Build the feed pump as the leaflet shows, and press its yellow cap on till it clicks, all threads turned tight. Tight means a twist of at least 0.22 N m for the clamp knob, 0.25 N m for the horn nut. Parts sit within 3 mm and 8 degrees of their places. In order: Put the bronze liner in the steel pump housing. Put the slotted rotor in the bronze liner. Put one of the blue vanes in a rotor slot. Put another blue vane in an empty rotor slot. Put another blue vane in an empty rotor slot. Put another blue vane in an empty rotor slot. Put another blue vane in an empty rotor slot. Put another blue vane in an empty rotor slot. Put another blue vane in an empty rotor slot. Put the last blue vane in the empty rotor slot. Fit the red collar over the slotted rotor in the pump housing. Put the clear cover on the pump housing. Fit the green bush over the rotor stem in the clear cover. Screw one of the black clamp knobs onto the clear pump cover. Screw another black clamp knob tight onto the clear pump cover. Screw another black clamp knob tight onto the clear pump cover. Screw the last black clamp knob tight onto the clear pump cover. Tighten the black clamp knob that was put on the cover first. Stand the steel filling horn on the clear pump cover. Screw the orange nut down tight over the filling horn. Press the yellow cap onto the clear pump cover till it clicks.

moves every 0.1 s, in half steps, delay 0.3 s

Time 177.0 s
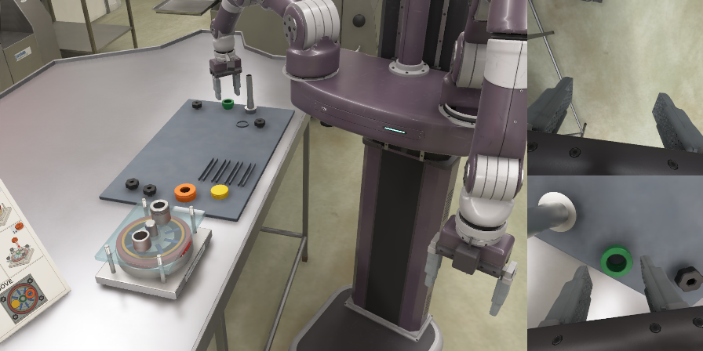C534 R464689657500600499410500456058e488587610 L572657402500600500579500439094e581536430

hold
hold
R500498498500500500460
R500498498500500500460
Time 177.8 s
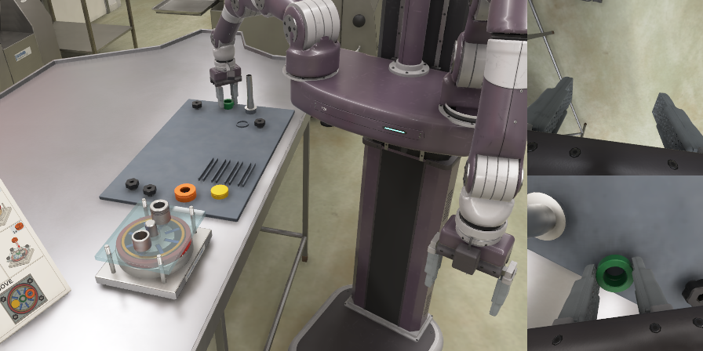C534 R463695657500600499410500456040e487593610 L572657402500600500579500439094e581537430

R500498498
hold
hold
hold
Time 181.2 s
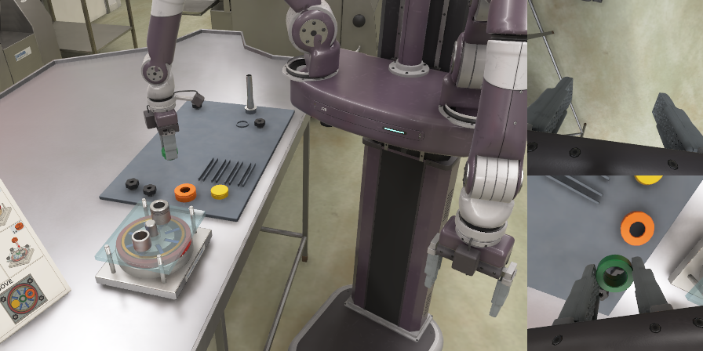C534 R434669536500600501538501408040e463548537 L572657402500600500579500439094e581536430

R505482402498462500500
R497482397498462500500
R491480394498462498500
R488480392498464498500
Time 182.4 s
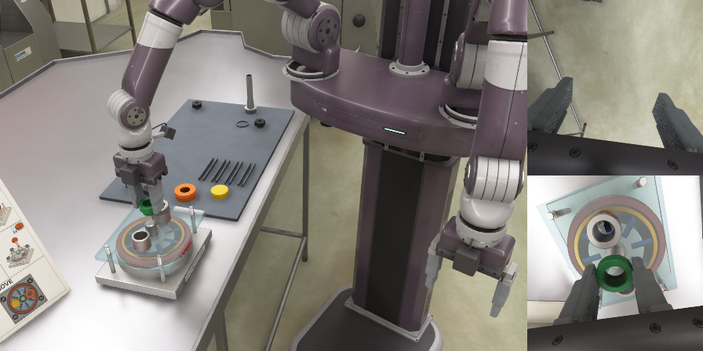C534 R432665476501600501591500458040e468555501 L572657401500600500579500439094e581536430

hold
hold
R498500500
R498502500
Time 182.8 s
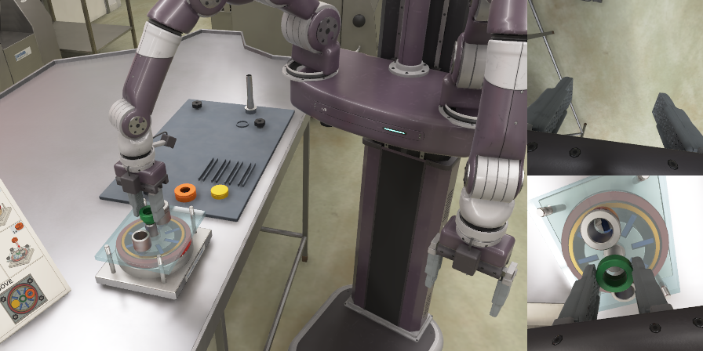C534 R432668475500600500591500458040e467557501 L572657402500600500579500439094e581536430

R500506502
R502510502
R502510502
R502508502
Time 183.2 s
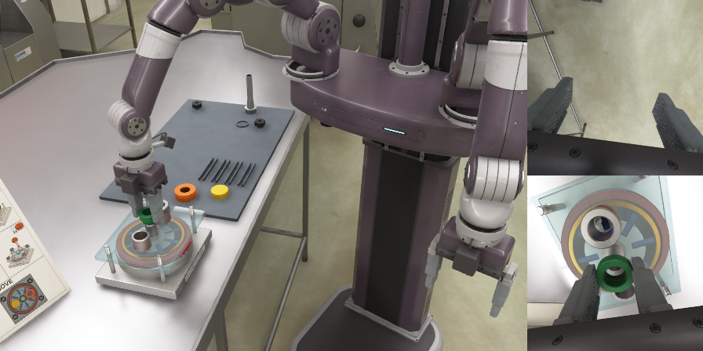C534 R431669475500600500591500458040e467557500 L572657401500600500579500439094e581536430

R502508502
R502510502
R502510502
R502510502
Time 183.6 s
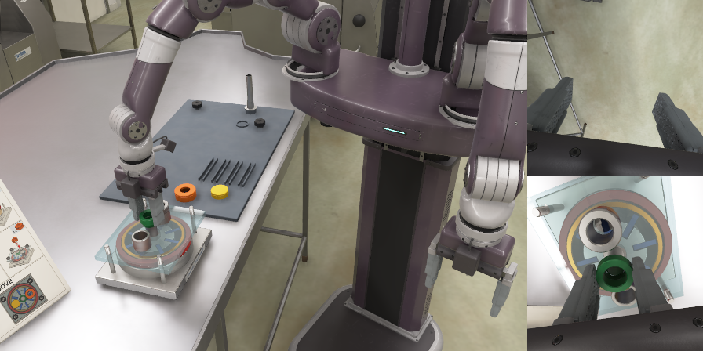C534 R431671475500600500591500458040e466559500 L572657401500600500579500439094e581536430

R502510502
R502510502
R502508502
R502508502
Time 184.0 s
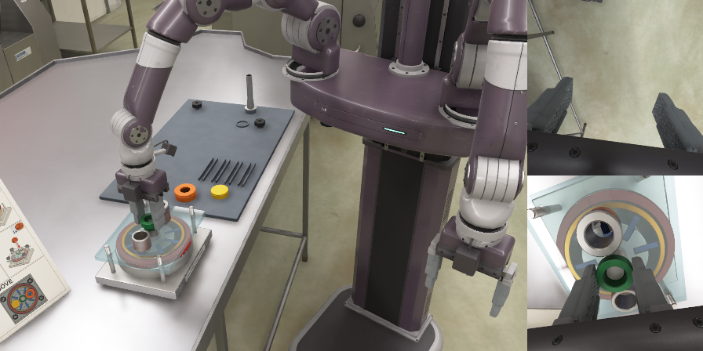C534 R431674475500600500591500458040e466561500 L572657401500600500579500439094e581536430

R502510502500498500500
R502508502500486500500
R502504502500472500500
R502502502500466500500
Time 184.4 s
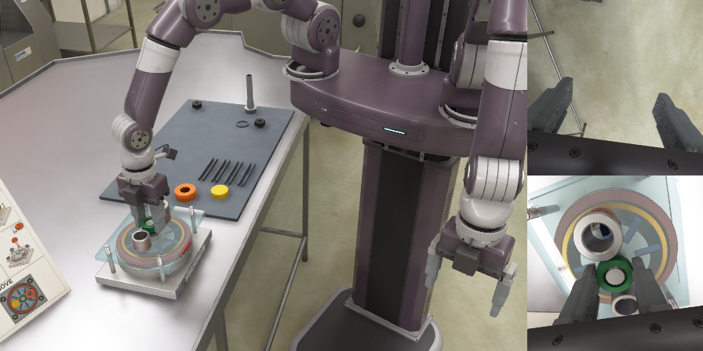C534 R431676475500600500591500458040e465563499 L572657401500600500579500439094e581536430

R502502502500466500500
R502504502500488500500
R502506502500518500500
R502508502500534500500
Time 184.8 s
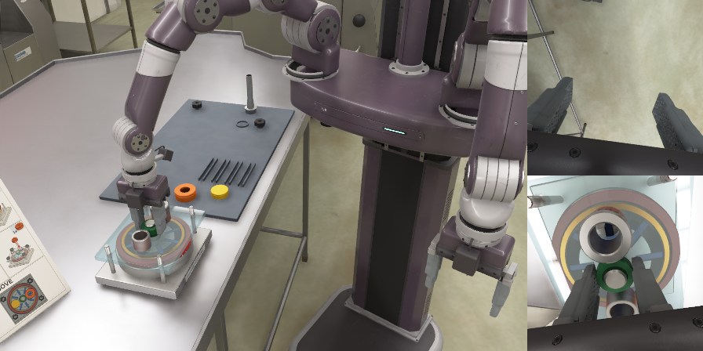C534 R431678475500600500597500475040e465564499 L572657401500600500579500439094e581536430

R502510502500536500500
R502508502500512500500
R502508502500484500500
R502510502500468500500
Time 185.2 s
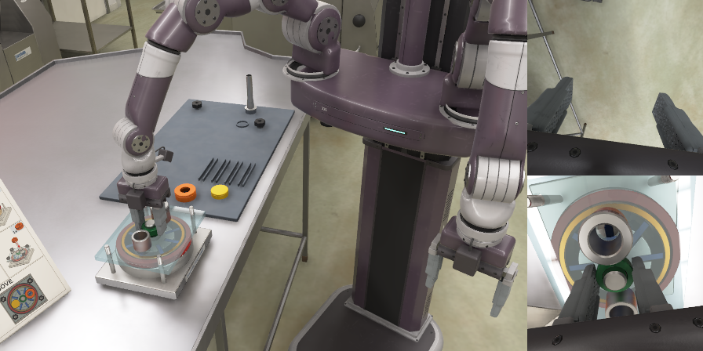C534 R431678475500600500595500469040e465565499 L572657401500600500579500439094e581536430

R502510502500464500500
R502508502500474500500
hold
hold
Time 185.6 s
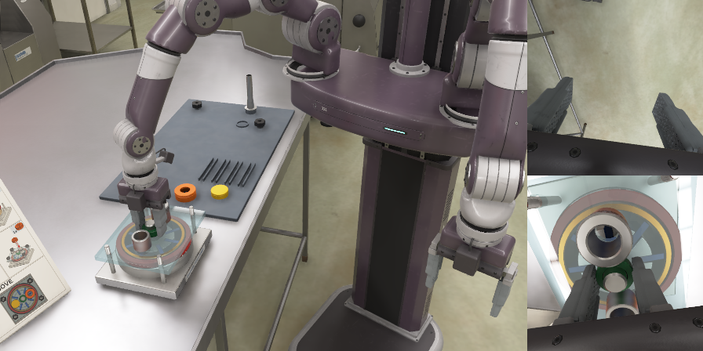C534 R431679475500600500597500474040e464565499 L572657401500600500579500439094e581536430

R502498502
hold
hold
hold
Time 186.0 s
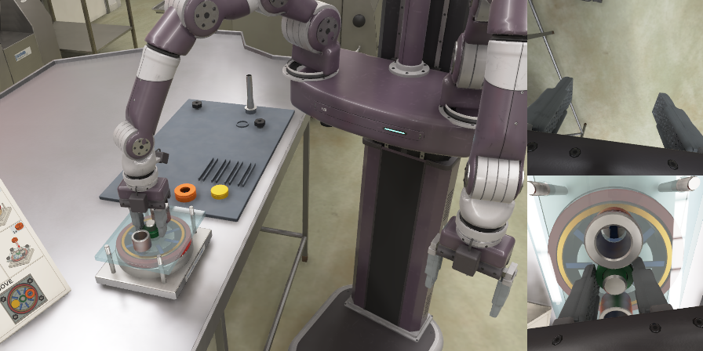C534 R431680475500600500599500486040e464566499 L572657401500600500579500439094e581536430

R502498502500500500511
hold
hold
hold
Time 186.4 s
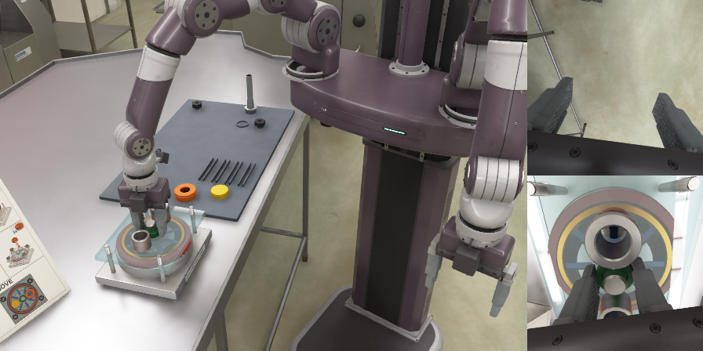C534 R431680475500600500599500486040e464566499 L572657401500600500579500439094e581536430

R500498500
R500488500
R502470502
R501444506
R497420510500498500504
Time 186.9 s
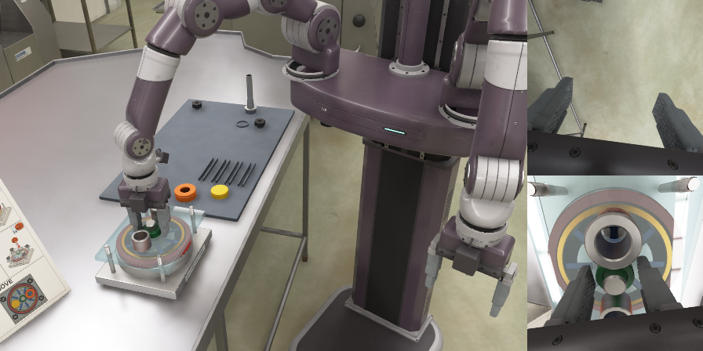C534 R431680475500600500599500486051e464566499 L572657401500600500579500439094e581536430

R487424535500490498500
R475452567502482498500
R465488586502478500500
R460518594500476500500
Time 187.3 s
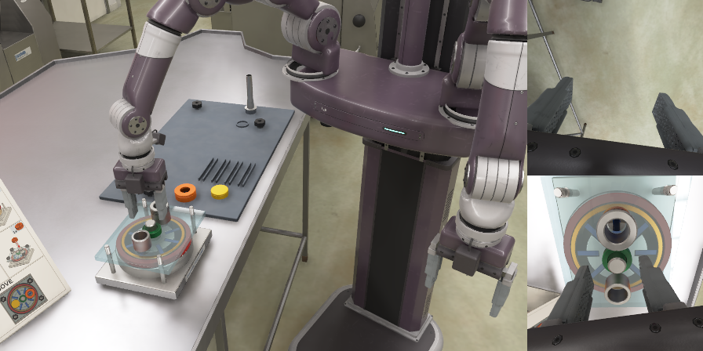C534 R430666476500600500599500487055e467557501 L572657401500600501579500439094e581536430

R459532598500474500500
R461536598502474500500
R461536598502474500500
R461536596500474502500
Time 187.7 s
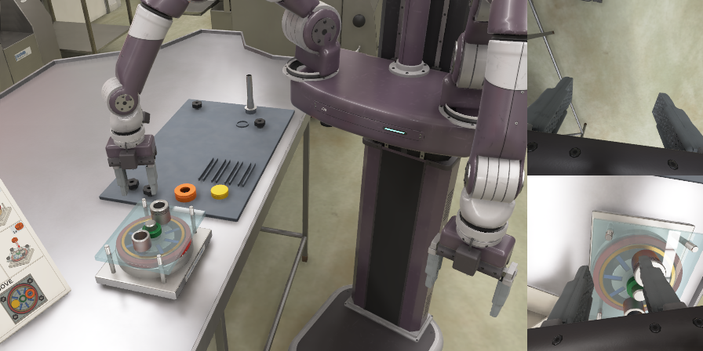C534 R423666495501600500600499504055e463553511 L572657402500600500579500439094e581536430

R461536596500474502500
R461536598502472502500
R461536596502472502500
R464534592502474502500
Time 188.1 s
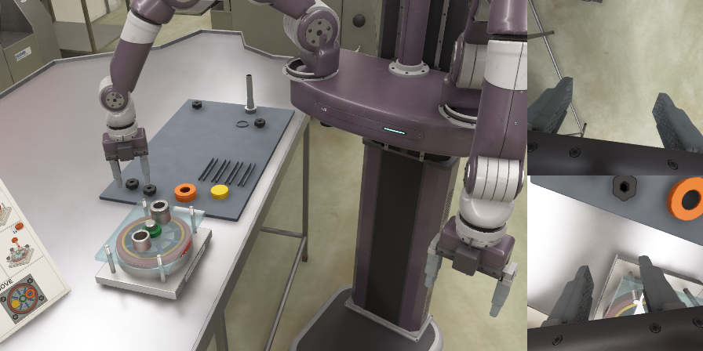C534 R414674515501600499597499524055e456560523 L572657401500600500579500439094e581536430

R470530579502478502500
R478522560502482500500
R487512537502488500500
hold
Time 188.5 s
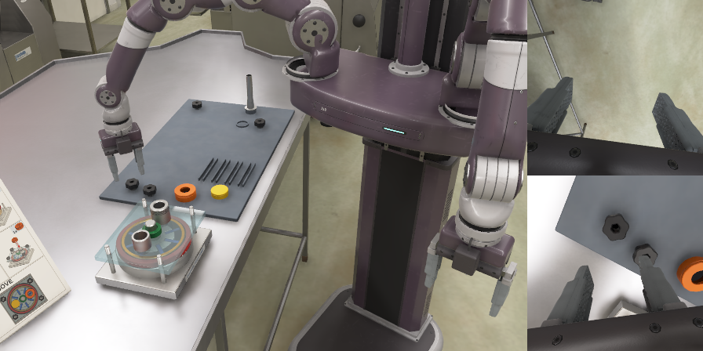C534 R406681535501600499590500543055e450569536 L572657402500600500579500439094e581536430

hold
hold
hold
R506510503500500502495
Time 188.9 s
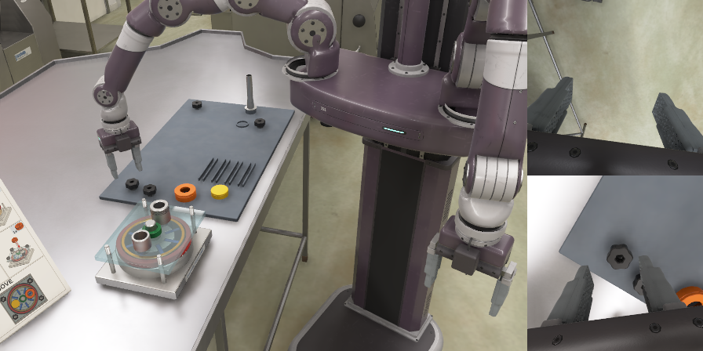C534 R403684541501600500587499549055e448574541 L572657402500600500579500439094e581536430

R509524505500500502493
R509534505
R506538503
R506534501
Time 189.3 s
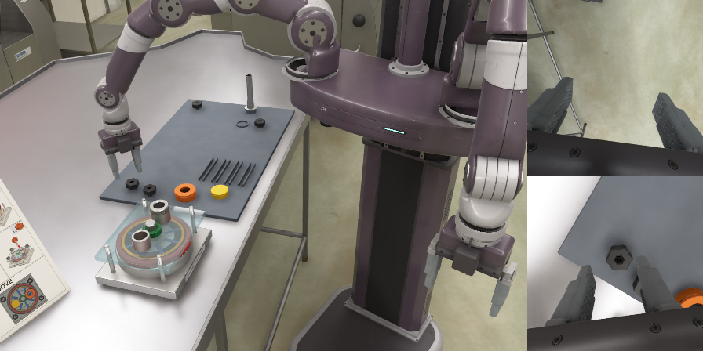C534 R404686542500600500587500549048e448574541 L572657402500600500579500439094e581536430

R504526501
R502512500
hold
hold
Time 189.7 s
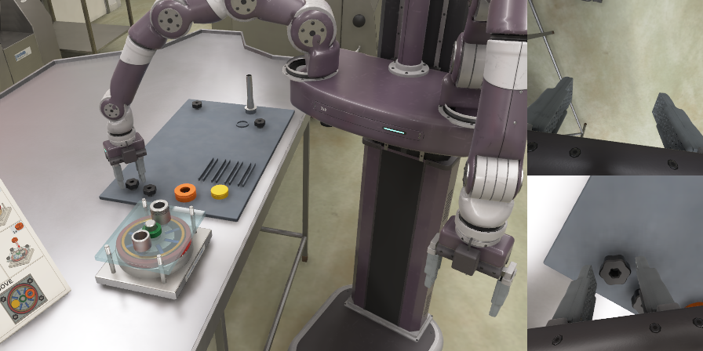C534 R405694542500600500587500549048e447581541 L572657402500600500579500439094e581536430

R502498500500500500460
R502498500500500500460
R502498500500500500460
R502498502500500500490
R502498502500500500490
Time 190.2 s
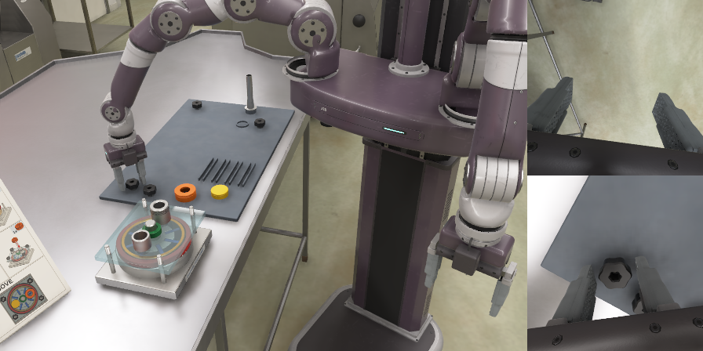C534 R405695542500600500587500549046e447582541 L572657402500600500579500439094e581536430

R502498500500500500490
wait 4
R502480500
R506460497
R518442484500492500500
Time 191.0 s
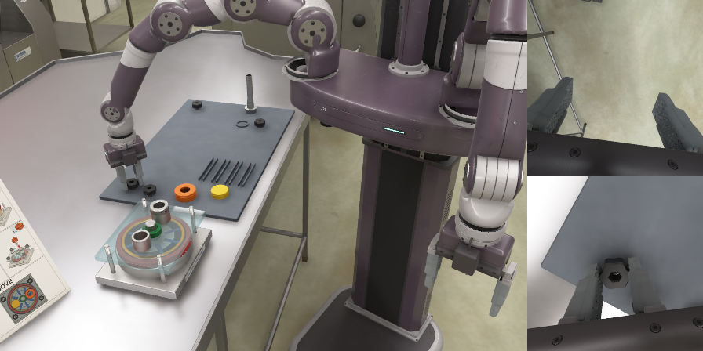C534 R404695542500600500587499549033e447582541 L572657402500600500579500439094e581536430

R532434468500484500500
R549444450500476500500
R561458437500468498500
R563468432500464498500
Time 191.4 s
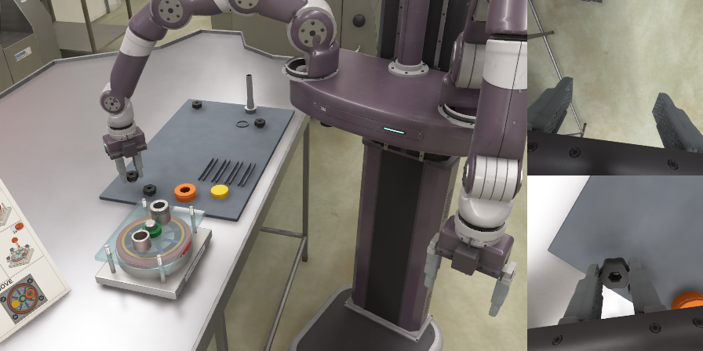C534 R407686540500600500585500552033e448575540 L572657402500600500579500439094e581536430

R563472434498464498500
R563472436498464498500
R560472439498464498500
R558474441498464500500
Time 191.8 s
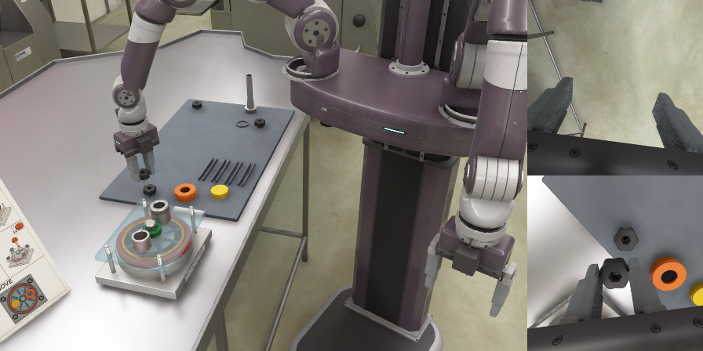C534 R419678526499600501570500571033e454562532 L572657401500600500579500439094e581536430

R558474441500464500500
R554474442500466498500
R554476442500466498500
R554476444498464498500
